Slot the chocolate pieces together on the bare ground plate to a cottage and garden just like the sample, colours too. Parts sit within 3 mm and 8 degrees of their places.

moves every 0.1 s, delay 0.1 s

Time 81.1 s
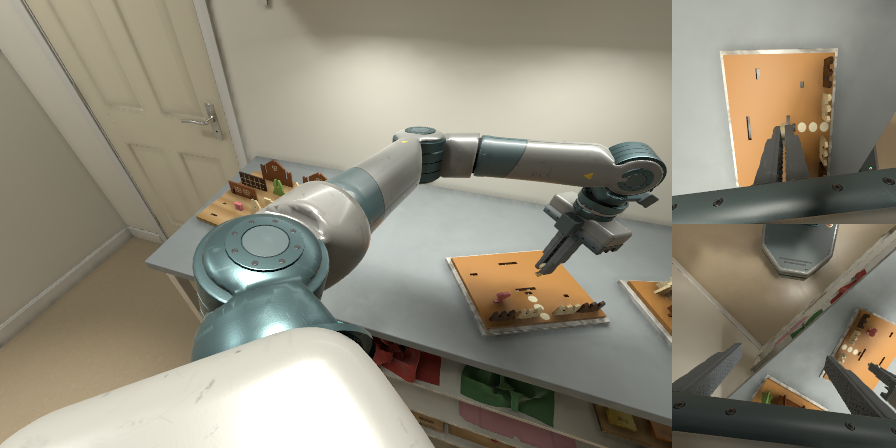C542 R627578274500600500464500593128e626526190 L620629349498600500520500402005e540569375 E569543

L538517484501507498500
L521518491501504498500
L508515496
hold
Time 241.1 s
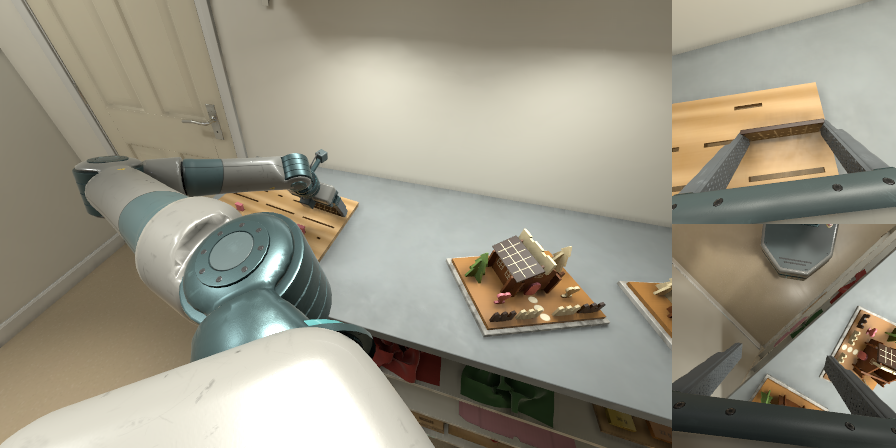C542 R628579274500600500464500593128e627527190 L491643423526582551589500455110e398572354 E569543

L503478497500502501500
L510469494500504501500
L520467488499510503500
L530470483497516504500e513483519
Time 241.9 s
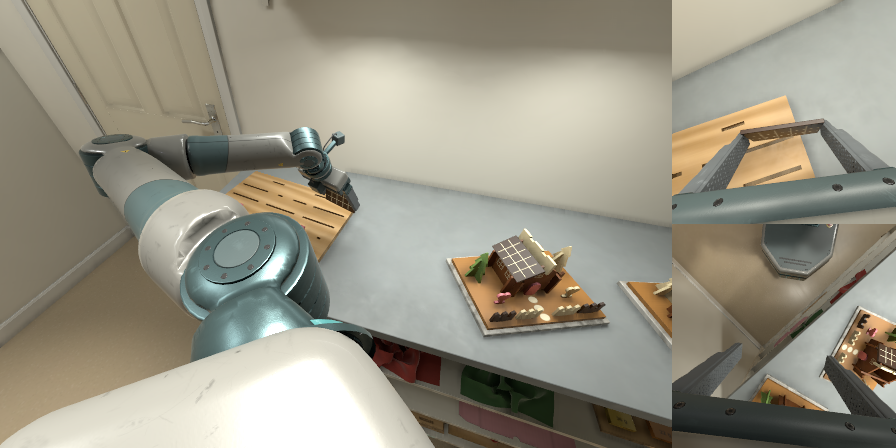C542 R628579274500600500464500593128e627527190 L503629417530586542578503437110e403565360 E569543

L531491480495524506500
L530491481495524506500
L528492482496524506500
L527492482496524506500e527496522
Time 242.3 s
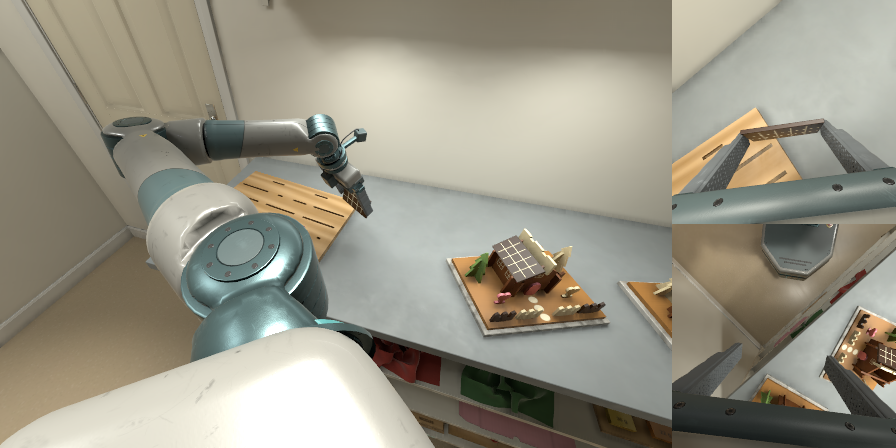C542 R628579274500600500464500593128e627527190 L514626411533590528557504418110e410560368 E569543

L526492483496524506500
L525492483495524506500
L524493483495524506500
L523493484495524506500
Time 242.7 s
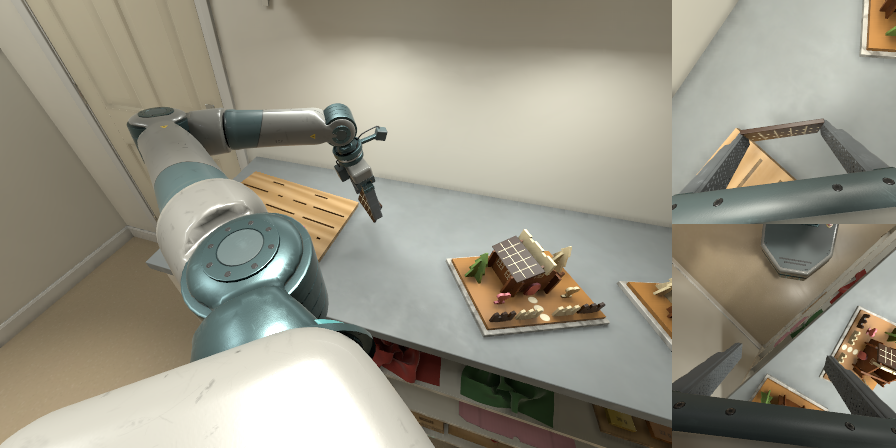C542 R628579274500600500464500593128e627527190 L522625406533593514533503406110e418559375 E569543

L522492484496524506500
L521492484496524506500
L521493484496524506500
L521493485496524506500
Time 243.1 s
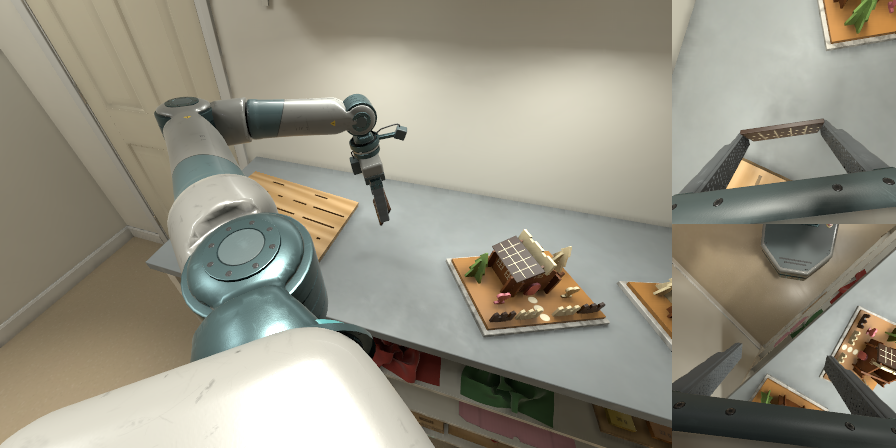C542 R628579274500600500464500593128e627527190 L530623401528596501506499400110e428557381 E569543

L520493485496524506500
L519493486496524506500
L519493486496524506500
L518492486496524506500
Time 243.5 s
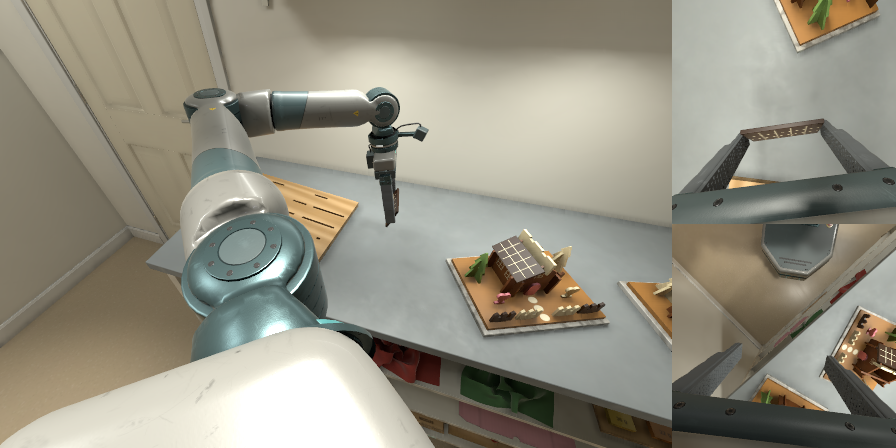C542 R628579274500600500464500593128e627527190 L537621397520597489479494403110e440555387 E569543

L518492486495524506500
L518493487495523507500
L518493487496523507500
L518493487496524506500
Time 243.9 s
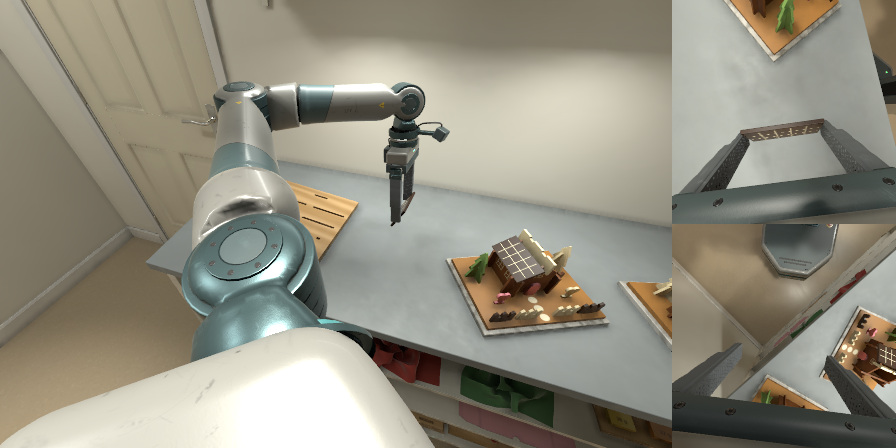C542 R628579274500600500464500593128e627527190 L543619393509598480454486412110e453553391 E569543

L517492487496524506500
L517492488496524506500e547493506
L517492488496524506500e547492504
L518492489497524505500
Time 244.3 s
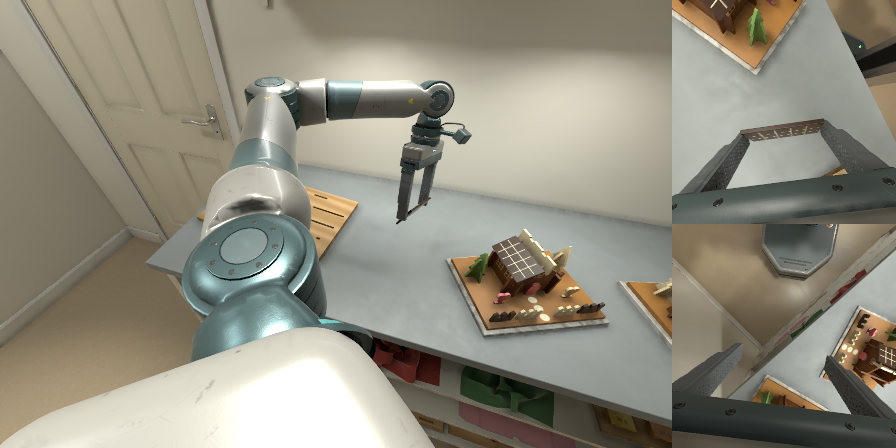C542 R628579274500600500464500593128e627527190 L549617389495597475433478429110e467552394 E569543

L518493489499524502500
L519493490502524499500
L519493490504524496500
L520493491504524494500
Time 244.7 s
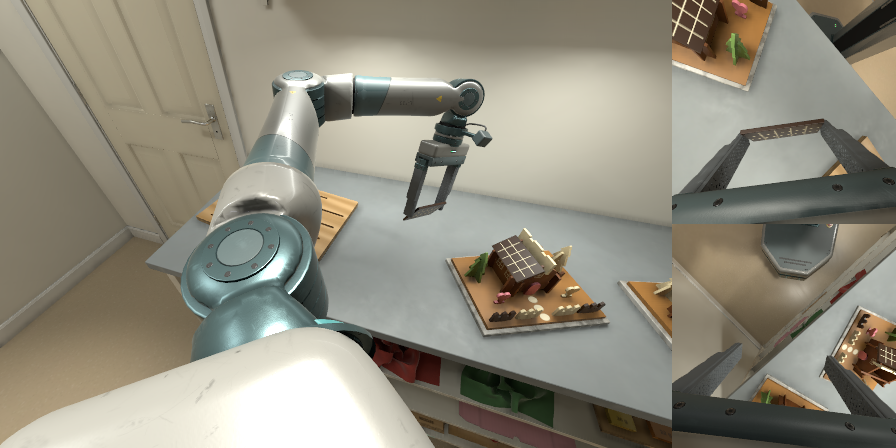C542 R628579273500600500464500593128e626527190 L555615386485596476417474450110e480549395 E569543

L521493491504524494500
L522494491504524494500
L522494491505524493500
L522493491505524493500
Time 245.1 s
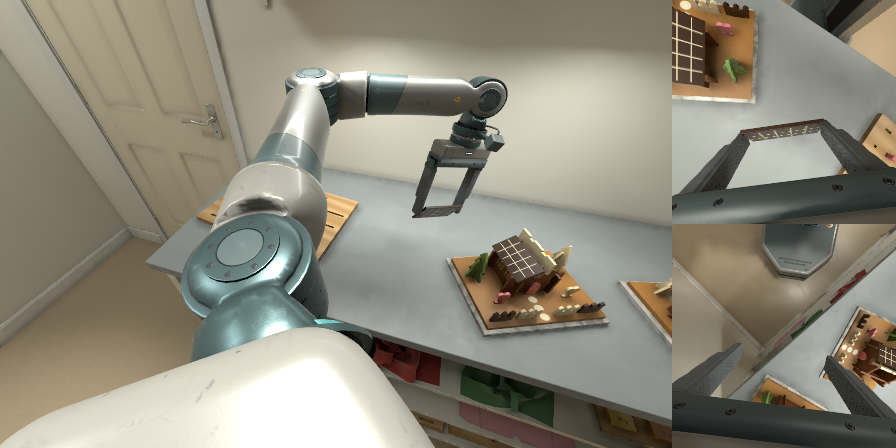C542 R628578274500600500464500593128e626527190 L562613383485598484405482474110e486548395 E569543

L522493491505524493500
L522493490504524494500e517494498
L523493490504524494500
L523493490504524494500
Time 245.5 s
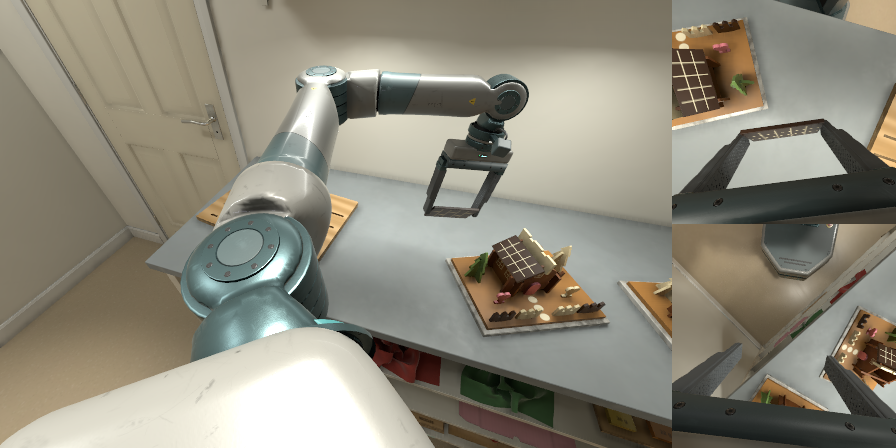C542 R628579274500600500464500593128e626527190 L569611381490599493401490500110e491547394 E569543

L524493490504524493500
L523493490505524493500
L524493490505523493500
L524492489505523493500
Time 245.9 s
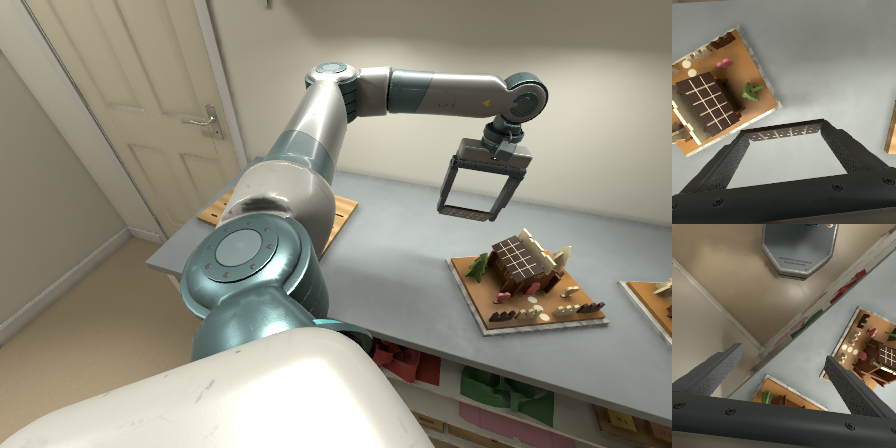C542 R628579274500600500464500593128e626527190 L577610378496600500404496527110e496546394 E569543

L525492489504524493500
L526492488504524494500
L526492488504524494500
L527492488505524494500e517496496
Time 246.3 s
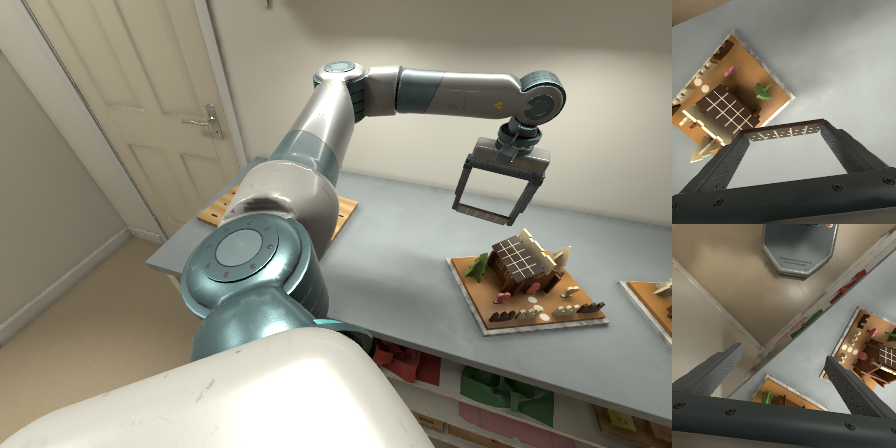C542 R628579274500600500464500593128e626527190 L585608375504600505414501552110e500545393 E569543

L527491487505524493500e515494496
L528491486505524493500
L529492486504524493500
L530492486504524493500
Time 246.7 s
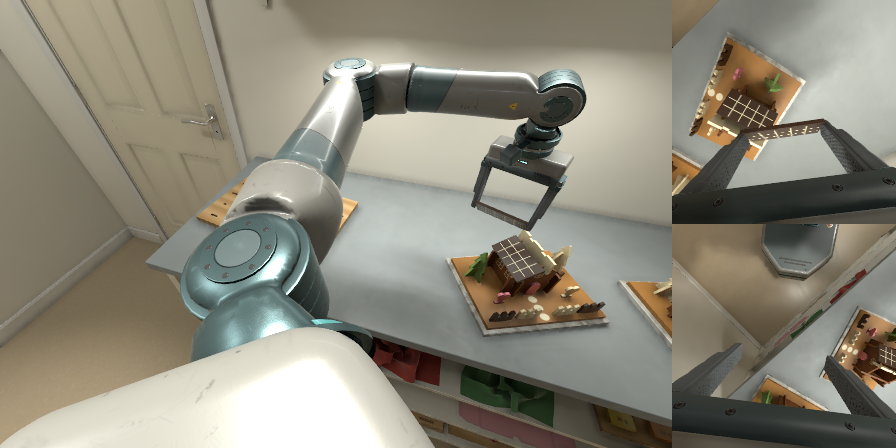C542 R628579274500600500464500593128e626527190 L594605371513599508432503573110e505543392 E569543

L525494488504520494500
L516496492
L507497495
hold
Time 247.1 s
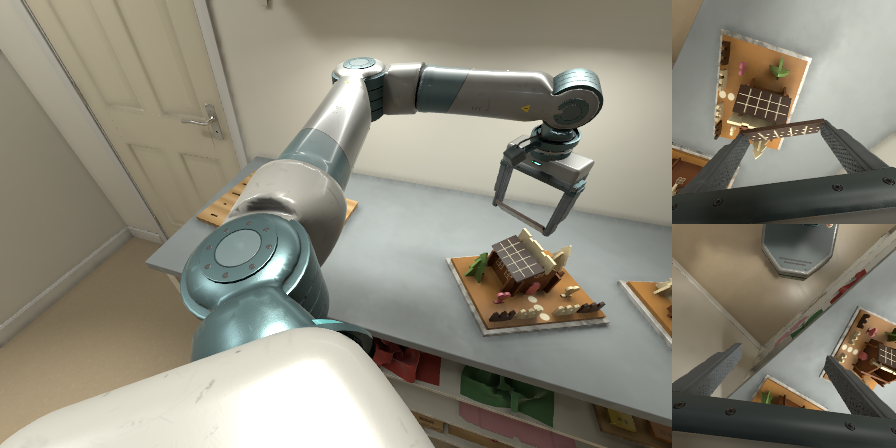C542 R628579274500600500464500593128e626527190 L603604368521597508451503587110e509543391 E569543

hold
hold
L510498494501508498500
L522498489503515496500
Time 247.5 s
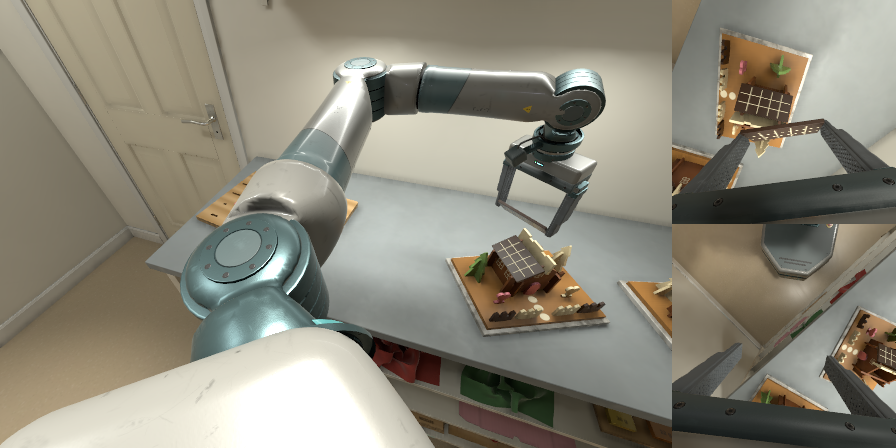C542 R628578274500600500464500593128e626527190 L604603367522597508452503588110e509543391 E569543

L532500484504521495500
L537504481504523494500
L539516480504523494500
L537528481504521494500
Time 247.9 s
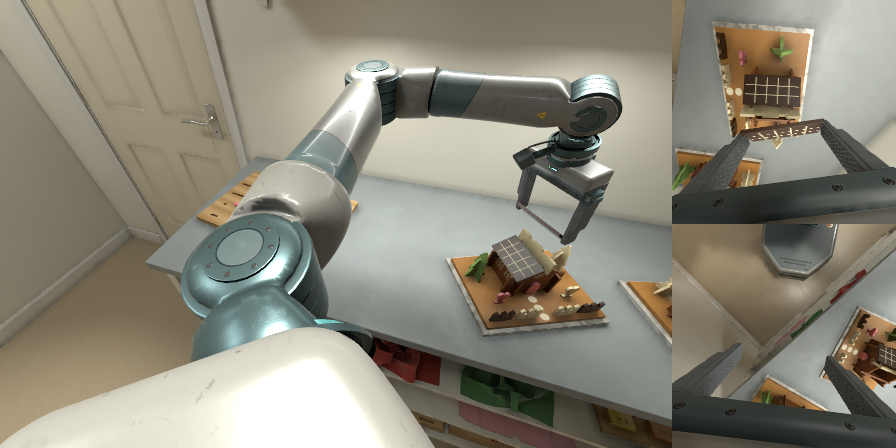C542 R628579274500600500464500593128e626527190 L614604363528596506473502596110e514544389 E569543

L526539486503515495500
L515542491
L505536496e506515498
L501527498
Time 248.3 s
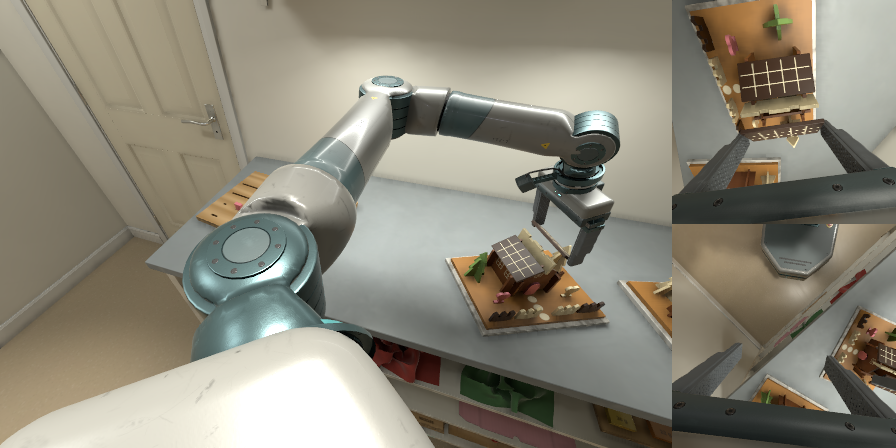C542 R627579274500600500464500593128e626527190 L622617359533594504489500599110e520550387 E569543

L499515498
hold
hold
hold
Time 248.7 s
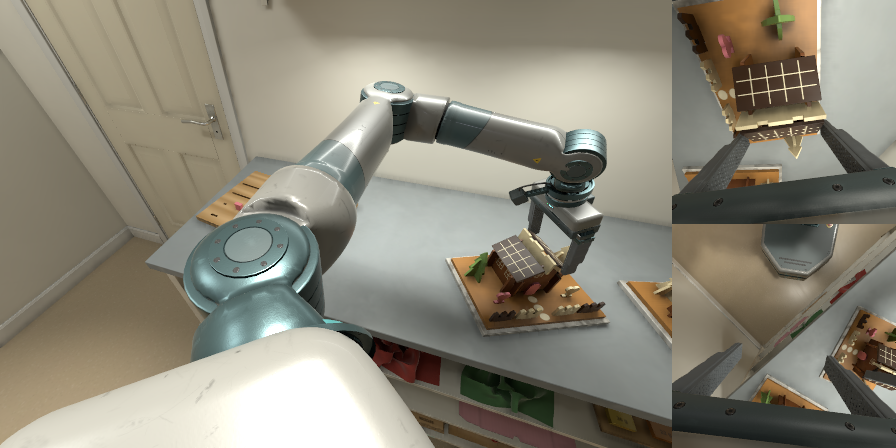C542 R627578274500600500464500593128e626527190 L623622359534594504490500599110e521552387 E569543

hold
L499499499
L500500499
L500502499500501500500
L500504499
L499506499
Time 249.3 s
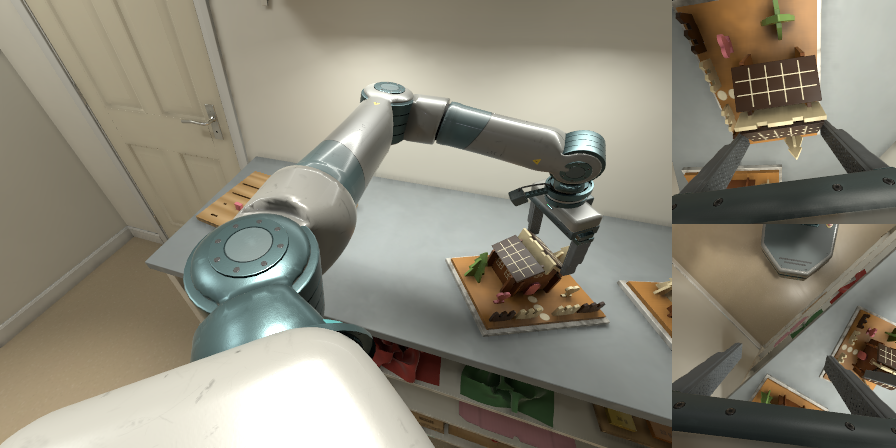C542 R628578274500600500464500593128e626527190 L623623359534594503490500599110e521552387 E569543

L499506499
L499506498
L499506498
hold
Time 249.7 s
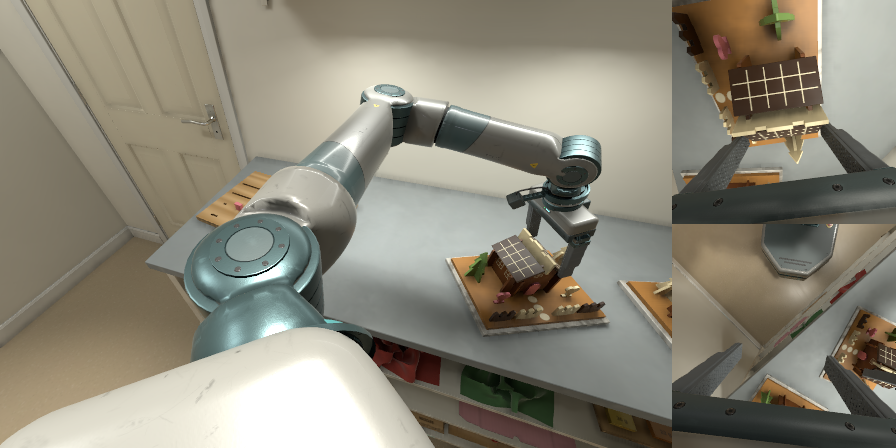C542 R627578274500600500464500593128e626527190 L623625359534594503490500600110e521553387 E569543

L499502499
hold
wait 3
L499500498
hold
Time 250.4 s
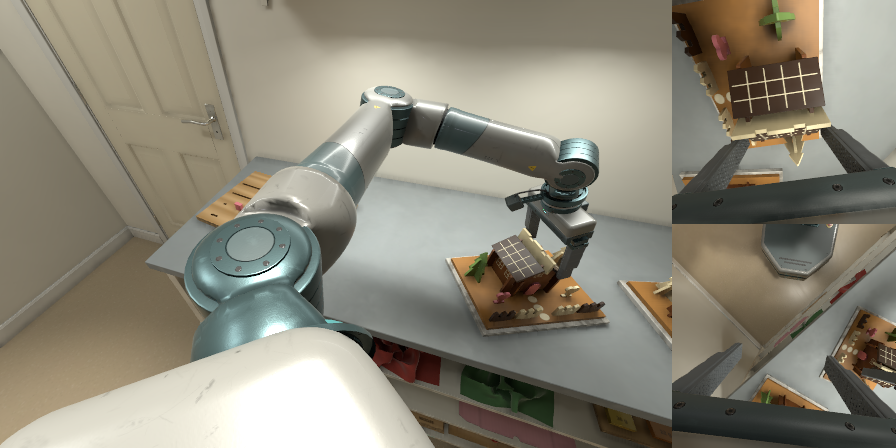C542 R628578274500600500464500593128e626527190 L623626359534594503490500600110e521554387 E569543

hold
hold
L498500499500500500518
hold
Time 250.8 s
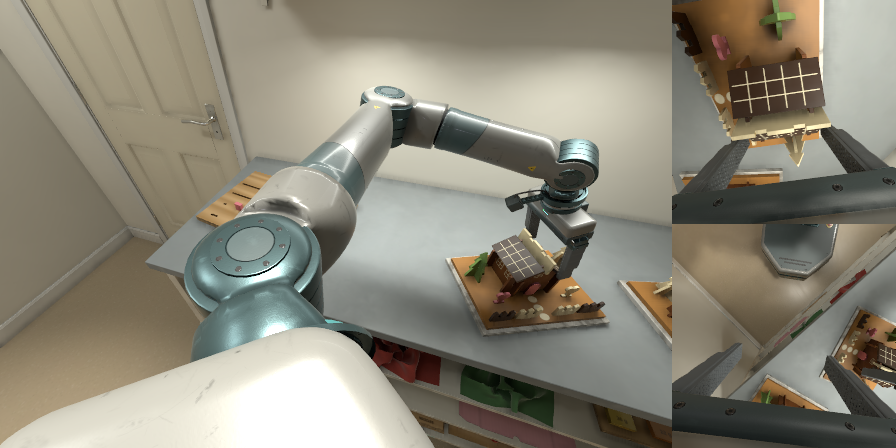C542 R628578274500600500464500593128e626527190 L623626359534594503490500600110e521554387 E569543

hold
hold
L500494499
L500485499
L499472499
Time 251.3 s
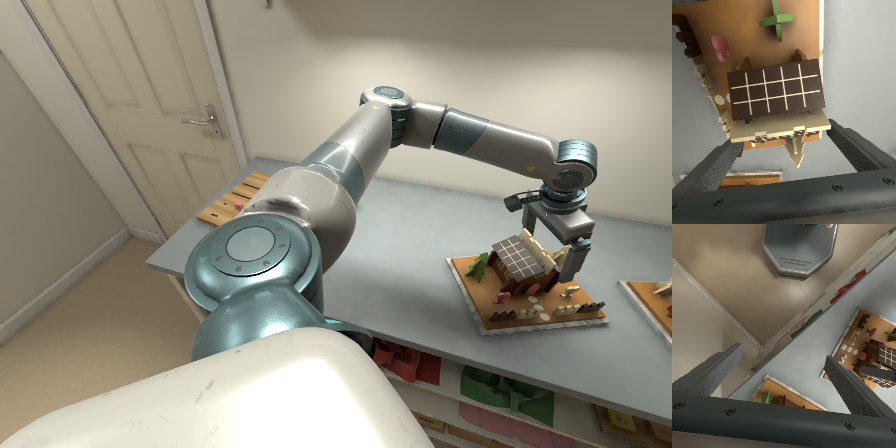C542 R627578274500600500464500593128e626527190 L623627359534594503490500600128e520554387 E569543

L496458499
L487451502500497500500
L470454509500494500500
L452466515499489501500
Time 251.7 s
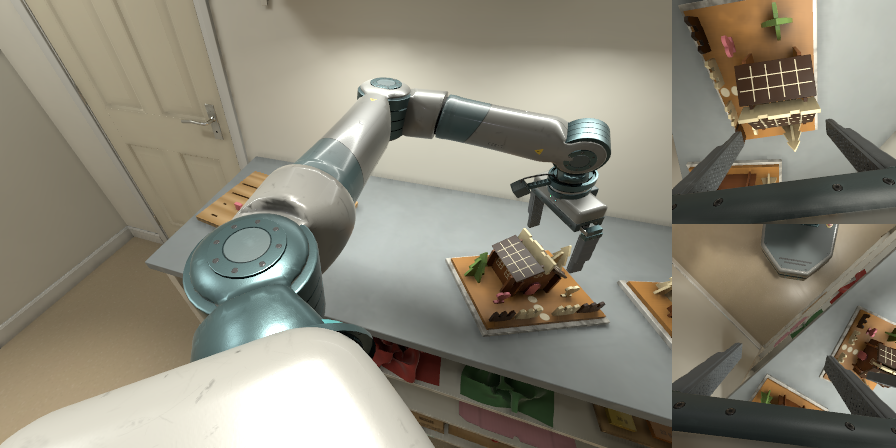C542 R627578274500600500464500593128e626527190 L621616359535594504490500599128e519550388 E569543

L439480520498486501500
L433491521497483501500
L431501522496481501500e439501512
L431505522496480501500
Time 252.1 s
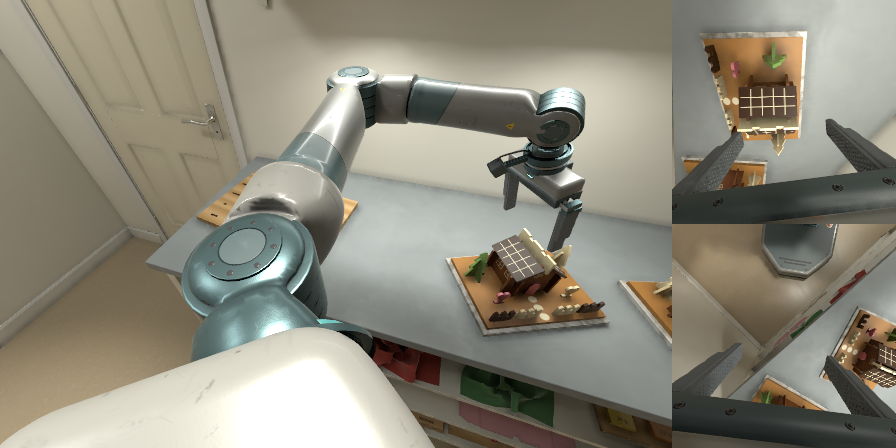C542 R627578274500600500464500593128e626527190 L605607365534594507476502597128e503547392 E569543

L430507522496478501500
L431508521495477501500
L432508521495476502500
L434508520495476502500
